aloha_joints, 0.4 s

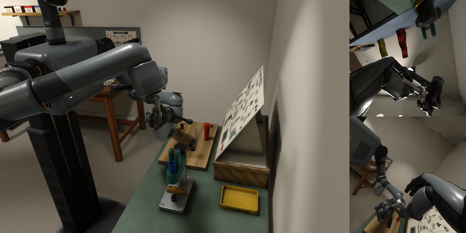R joints 74 70 -52 95 157 -74 -64, 497 -73 415, -20 47 -86, -24 83 51, 44, tips 17 16 124, 26 77 125, 6 77 125, -13 40 67. L joints 12 28 -22 106 143 -59 114, 476 -28 322, 21 -49 85, 35 85 40, 9, tips 17 -29 123, 24 -55 126, 6 -54 124, -14 -43 56. Torso joints 709. Base. Camera 865 -737 742, -36 80 -48, 92 39 -4
[0.204, 0.485, -0.379, 1.852, 2.494, -1.028, 1.992, 0.09, 0.017, -0.029, 0.123, 0.024, -0.055, 0.126, 0.006, -0.054, 0.124, -0.014, -0.043, 0.056, 1.292, 1.214, -0.916, 1.665, 2.744, -1.297, -1.117, 0.46, 0.017, 0.016, 0.124, 0.026, 0.077, 0.125, 0.006, 0.077, 0.125, -0.013, 0.040, 0.067, 0.709, 0.000, 0.000, 0.000]

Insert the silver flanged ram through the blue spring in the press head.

[0.209, 0.491, -0.377, 1.867, 2.496, -1.016, 2.004, 0.00, 0.021, -0.058, 0.112, 0.022, -0.036, 0.117, 0.006, -0.041, 0.117, -0.013, -0.043, 0.056, 1.208, 1.173, -0.818, 1.738, 2.613, -1.264, -1.039, 0.42, 0.017, 0.019, 0.124, 0.026, 0.074, 0.125, 0.006, 0.074, 0.125, -0.013, 0.040, 0.067, 0.703, 0.000, 0.000, 0.000]
